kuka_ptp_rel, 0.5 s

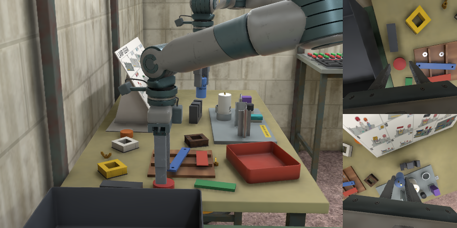R joints 95 31 -95 103 -87 86 -75, 596 -123 153, 1 0 -100, -54 -84 0, 34. L joints 93 42 -111 77 -83 72 -150, 699 359 47, 0 0 -100, -5 -100 0, 66. Torso joints 738. Base. Camera 645 1239 454, 4 -96 -29, -100 -4 0

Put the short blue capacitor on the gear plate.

R: PTP_REL {A1 0.85, A2 11.73, A3 0.36, A4 11.37, A5 0.15, A6 1.30, A7 -36.12}
R: GRIP(30.5)
L: PTP_REL {A1 0.05, A2 -0.02, A3 0.02, A4 -0.05, A5 0.05, A6 0.08, A7 -0.05}
SET_torso({t1 -0.9})
